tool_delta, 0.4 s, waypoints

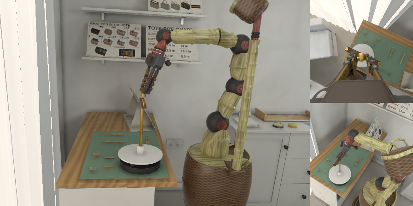R -36 280 1336, -30 93 -19, -56 -1 83, 28. Camera 714, 1 26 97, 100 -5 0

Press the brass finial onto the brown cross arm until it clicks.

R500505505501500500491
